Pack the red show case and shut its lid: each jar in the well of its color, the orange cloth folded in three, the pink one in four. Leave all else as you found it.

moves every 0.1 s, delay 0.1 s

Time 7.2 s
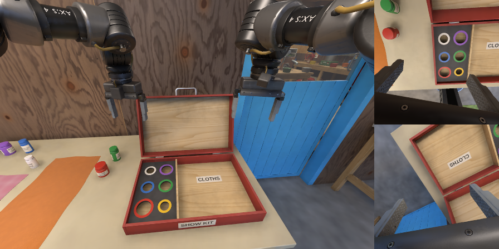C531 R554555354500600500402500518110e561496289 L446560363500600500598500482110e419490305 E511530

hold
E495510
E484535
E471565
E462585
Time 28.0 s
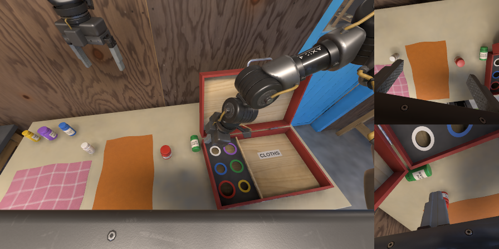C555 R521625318471595509506511401000e592525323 L437569352504600504597497475110e398489298 E500554

R514508502507483492500 L538544492504518496500
R513507502507483492500 L537546491504519496500
R512507502507483492500e493497502 L536545491504518496500
R513507502507483493500e493497501 L537545491504518496500
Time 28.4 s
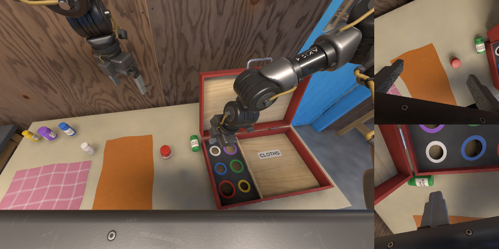C555 R526628319479597512532519407000e590525324 L452587348511599508587494451110e397500306 E500554

R514507502508482493500 L539545491504518496500
R514507502508483492500 L538545491503518497500
R513507503507483492540 L537544492503518497500e521526522
R513507503507483492540 L537545491504519496500e523527521
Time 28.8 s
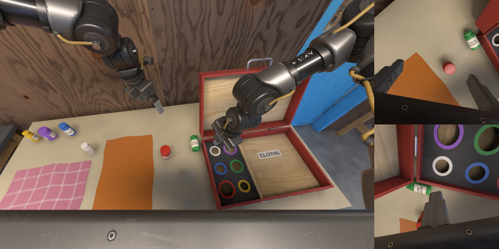C555 R531631320486597518556523420002e587525324 L468606345518598509571494430110e404511316 E500554

R513507503507483493540e502510502 L537545491504518496500
R513507502507483493540e505516503 L537545490504518497500
R513507503507483493539e504515502 L537545491504518497500
R513507503508483492500 L538545491504518496500
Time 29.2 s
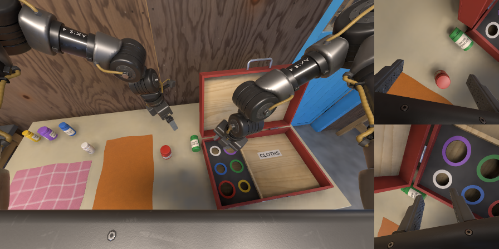C555 R537634321490596525576524439059e588530325 L483625341524597508550495413110e415524324 E500554

R513506503508482492500 L537545491504518496500
R511505502507482492500 L536543491504518496500
R512506502507483493500 L535542491504517497500
R512507502507483493500e508519501 L531537492503515497500e527531506
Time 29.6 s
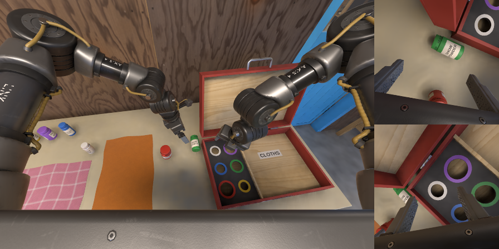C555 R542637323493594533591520463070e589533326 L499643337531595506526498403110e427540329 E500554

R513507503507483493500e512521500 L525530493503512498500
R513507503507483493500e510519500 L515518496502507499500
R512506503508483493500 L507509497501504499500
R511505503508483492500 L501503500
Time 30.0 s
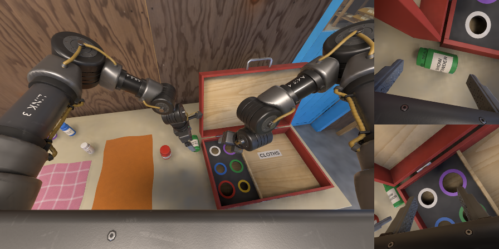C555 R547640324493591541599513489070e593541325 L506652335534594505514500401110e433547330 E500554

R511506502507484492500 L500501500
R510506502506485493500
R509505502506487495500
R507503502504490496500
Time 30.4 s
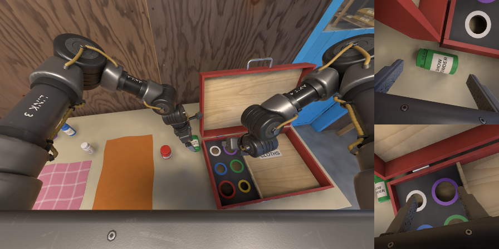C555 R551642325492588548599503511070e598546324 L506652335534594505513500401110e434547330 E500554

R504502501503494498500
hold
R500500500
hold
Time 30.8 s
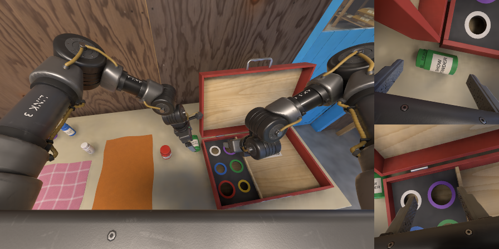C555 R552642325491586550599501516070e601549323 L506652336534594505513500401110e434547330 E500554

hold
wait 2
L501505500
L504511500e502517500
L507519500e503527500
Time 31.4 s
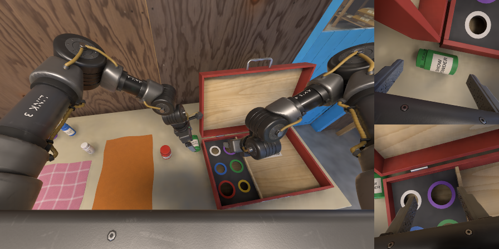C555 R552642325491586550599501516070e601549323 L506653336534594505513500401110e434550330 E500554

L509524502
L509525501
L508521501
L505515500
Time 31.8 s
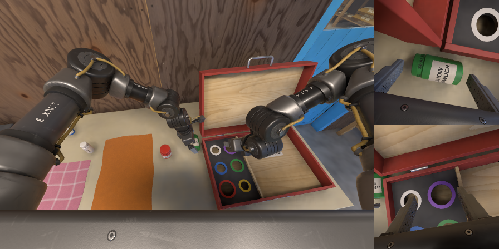C555 R552641325491586550599501516070e601546323 L510661336534594504513500401110e437558329 E500554

L503509501
L501504500
hold
hold
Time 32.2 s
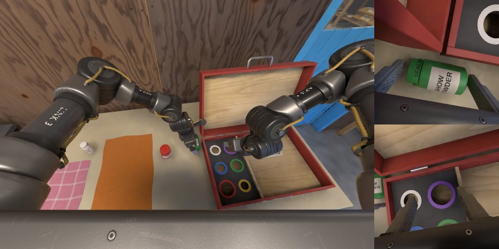C555 R552641325491586550599501516070e601547323 L511664336534594505513500401110e438561329 E500554

L500499500500500500460
L500500500500500500460
L500500500500500500460
hold
L500500500500500500460
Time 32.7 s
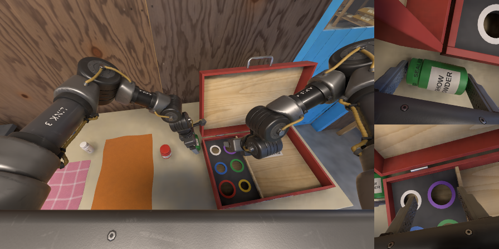C555 R552641325491586550599501516070e601547323 L511664336534594505513500401082e438561329 E500554

L500500500500500500460
L500500500500500500490
L500500500500500500490
L500499500500500500490
L497496499
L493491499
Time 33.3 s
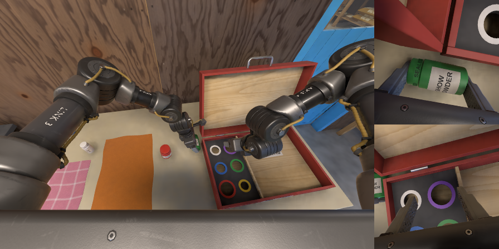C555 R552641325491586550599501516070e601547323 L511664336534594505513500401082e438560329 E500554

L487485499500501500500
L483481498500503500500
L483483500500507500500
L485488502501511500500e489482500
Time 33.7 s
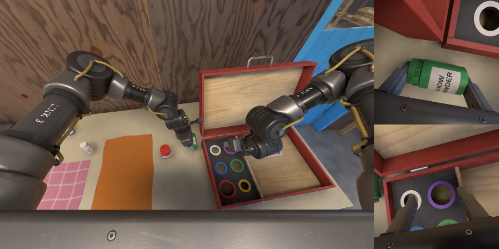C555 R552641325491586550599501516070e601547323 L506658336534594504511500401082e431555330 E500554

L489493505501515501500e495489500
L492497506501518501500e495500500
L493501505501519501500e494504499
L492500507502519500500e500499501
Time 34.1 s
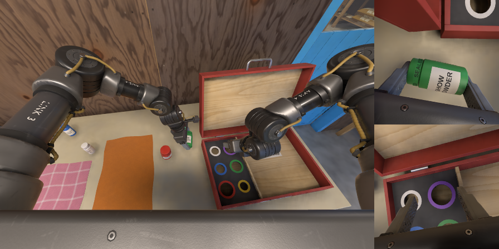C555 R552642325491586550599501516070e601549323 L501657338533594497488502401082e428554330 E500554

L492500507502519500500
L493500507501520501500
L493500506501520501500
L493500507502520501500e505499500
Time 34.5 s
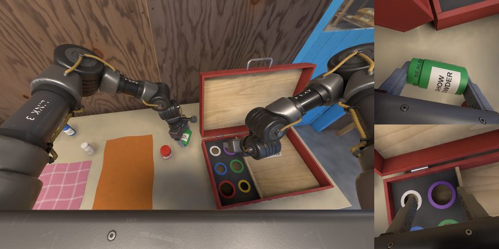C555 R552642325491586550599501516070e602549323 L498658340531595490461503408082e431552330 E500554

L492500507502519501500e503504501
L492500507501519501500e504506500
L492500507501520500500e506502500
L492500507501520500500e508501501
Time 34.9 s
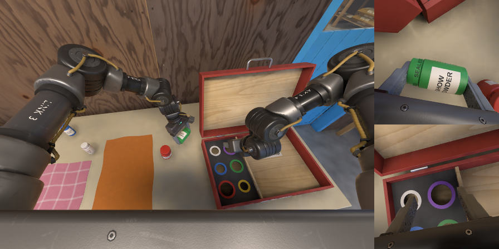C555 R553643325491586550599501516070e602549323 L495658343526595484437505423082e433554330 E500554

L492500507502520501500e508502500
L492500507502519501500
L492500507501520501500e512501499
L492500507501520501500e513502500
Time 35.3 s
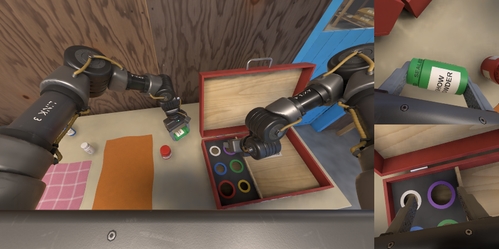C555 R552643325491586550599501516070e601549323 L491658346520596479417505444082e436554330 E500554

L492500507502520501500e511502499
L492500508502520501500e512503499
L492500508501520501500e514503498
L492500508501520501500e515502498
